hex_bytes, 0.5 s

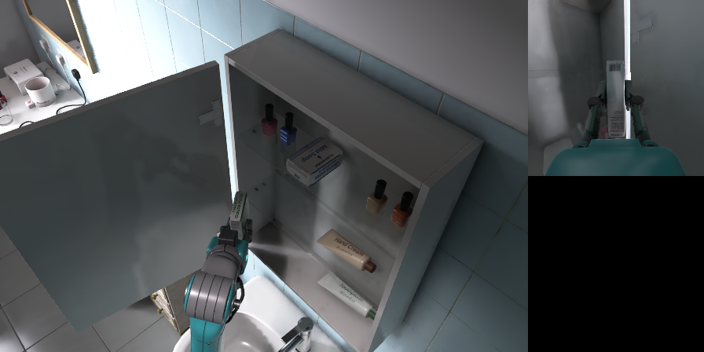R -62 783 584, 15 39 91, -99 0 16, 25. Camera 2203, -1 73 68, 100 1 0

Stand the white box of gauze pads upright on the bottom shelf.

BAB7738BFC228549E4C12
